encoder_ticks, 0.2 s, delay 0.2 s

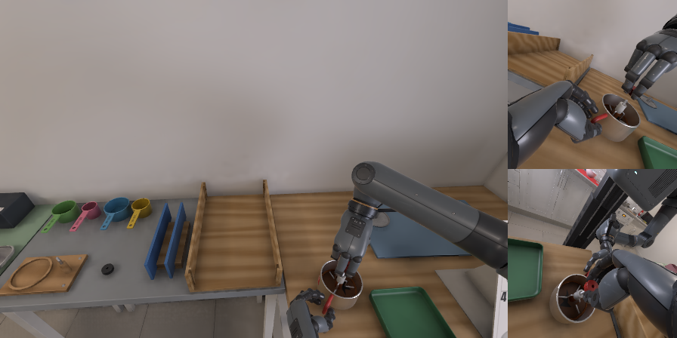R joints 53 55 -52 95 110 -100 -102, 488 -187 119, 1 0 -100, -88 48 0, 17, tips 17 30 123, 25 63 124, 6 64 124, -14 43 56. L joints 16 17 -81 97 -50 -72 161, 420 -132 46, 54 -67 -50, -78 -63 0, 19, tips 17 -29 123, 25 -64 125, 6 -64 124, -13 -40 66. Torso joints 718. Base. Camera 137 9 649, 81 8 -59, 10 -99 0
2650,2676,1451,3129,3301,910,889,17,17,30,123,25,63,124,6,64,124,-14,43,56,2225,2238,1124,3150,1480,1229,3885,19,17,-29,123,25,-64,125,6,-64,124,-13,-40,66,718,0,0,2048

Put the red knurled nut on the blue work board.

2645,2689,1457,3118,3309,932,912,2,22,62,109,24,46,117,6,47,116,-13,43,56,2225,2237,1124,3152,1481,1228,3881,32,17,-20,123,26,-73,125,6,-73,124,-13,-40,67,718,0,0,2048
